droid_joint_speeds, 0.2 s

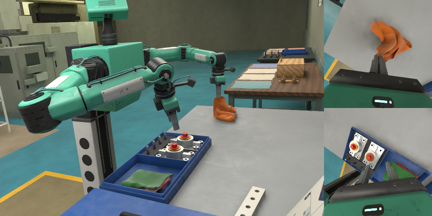R joints 71 70 -61 118 102 -86 10, 489 -300 198, 2 35 -94, 60 -75 -27, 46. L joints 84 75 -88 118 -93 88 -107, 479 394 120, -1 0 -100, 51 -86 -1, 3. Torso joints 678. Base. Camera 871 -1184 526, -42 87 -27, 91 41 -7

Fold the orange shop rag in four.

[-0.01, -0.16, 0.07, -0.05, 0.12, 0.07, -0.27, 0.54, 0.15, -0.08, 0.15, -0.02, 0.16, 0.24, 0.42, 0.95, 0.000, 0.000, 0.000, 0.00]
